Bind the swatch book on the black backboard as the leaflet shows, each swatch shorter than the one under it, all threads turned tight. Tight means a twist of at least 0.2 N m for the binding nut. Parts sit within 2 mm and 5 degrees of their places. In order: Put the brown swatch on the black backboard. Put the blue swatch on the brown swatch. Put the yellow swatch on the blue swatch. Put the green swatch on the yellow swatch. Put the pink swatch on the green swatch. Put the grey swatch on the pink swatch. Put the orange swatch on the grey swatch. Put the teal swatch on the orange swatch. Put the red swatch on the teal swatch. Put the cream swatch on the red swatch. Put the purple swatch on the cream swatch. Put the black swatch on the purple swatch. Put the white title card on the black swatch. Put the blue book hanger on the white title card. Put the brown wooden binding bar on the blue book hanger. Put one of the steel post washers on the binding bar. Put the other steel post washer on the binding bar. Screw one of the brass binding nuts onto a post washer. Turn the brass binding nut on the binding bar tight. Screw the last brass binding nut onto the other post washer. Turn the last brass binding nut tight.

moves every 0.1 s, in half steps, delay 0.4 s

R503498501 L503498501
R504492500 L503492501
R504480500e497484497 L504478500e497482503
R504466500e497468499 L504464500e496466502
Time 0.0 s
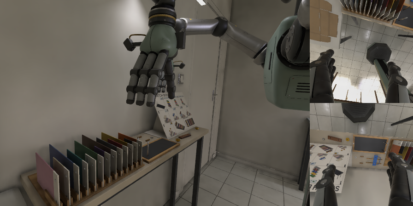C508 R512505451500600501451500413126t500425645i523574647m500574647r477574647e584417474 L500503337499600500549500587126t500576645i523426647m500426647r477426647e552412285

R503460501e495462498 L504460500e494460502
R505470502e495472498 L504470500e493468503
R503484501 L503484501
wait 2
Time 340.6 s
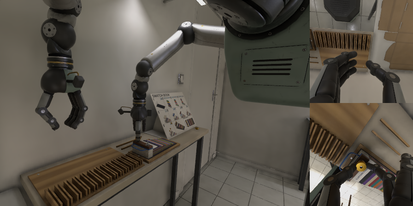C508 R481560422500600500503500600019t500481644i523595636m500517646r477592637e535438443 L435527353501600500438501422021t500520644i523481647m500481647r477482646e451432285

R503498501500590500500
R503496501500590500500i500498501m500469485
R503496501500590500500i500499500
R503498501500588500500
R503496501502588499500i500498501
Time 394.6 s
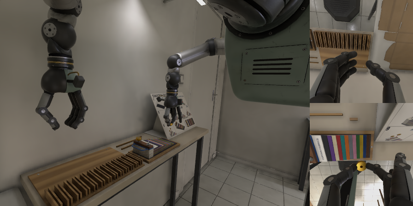C508 R520549448500600500554500584018t500481644i523587641m500517646r477579645e579443478 L435527353501600500438501422021t500520644i523481647m500481647r477482646e451432285

R477498462500462500500
R474498462500462500500
R475498463500464500500
R475498463498462501500
R475498463498462501500
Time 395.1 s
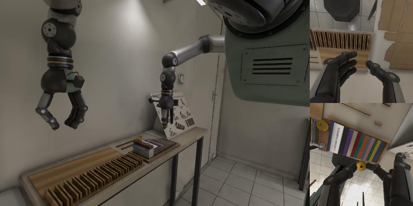C508 R512549438500600500520500598018t500481644i523587641m500517646r477579645e567441473 L435527353501600500438501422021t500520644i523481647m500481647r477482646e451432285

R477500462500462500500
R477500462500464500500
R475500463501464502500
R477500465501464502500
R479500466498464501500
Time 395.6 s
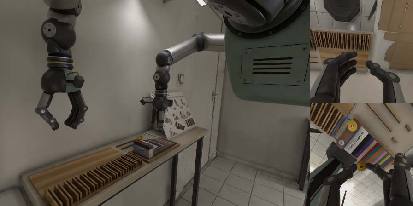C508 R505549427500600500484500599018t500481644i523587641m500517646r477579645e557440467 L435527353501600500438501422021t500520644i523481647m500481647r477482646e451432285

R478500464498464501500
R478502464500464500500
R482500473500472500500
R489500483500482500500
R496498491499490503500
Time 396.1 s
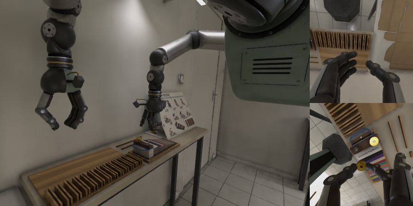C508 R497550417500600500451500587018t500481644i523587641m500517646r477579645e547439459 L435527353501600500438501422021t500520644i523481647m500481647r477482646e451432285

hold
R504498502500500500500
hold
hold
hold
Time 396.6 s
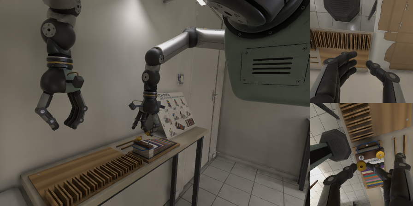C508 R493550412499600500435500576018t500481644i523587641m500517646r477579645e542439453 L435527353501600500438501422021t500520644i523481647m500481647r477482646e451432285

hold
R506498501
hold
hold
hold
R503500501
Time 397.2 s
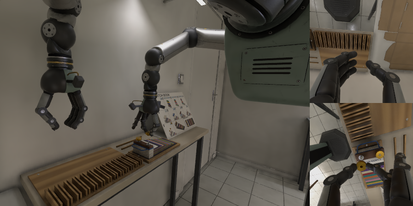C508 R493550412500600500435500576018t500481644i523587641m500517646r477579645e542439453 L435527353501600500438501422021t500520644i523481647m500481647r477482646e451432285

hold
hold
hold
R504508499
R504516499
R502520499
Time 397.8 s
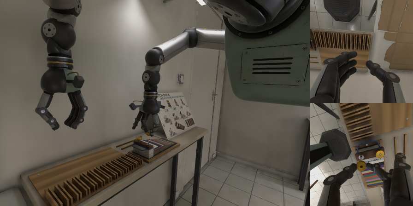C508 R494550412500600500435500576018t500481644i523587641m500517646r477579645e542439453 L435527353501600500438501422021t500520644i523481647m500481647r477482646e451432285

R500520500
R502512499
hold
hold
hold
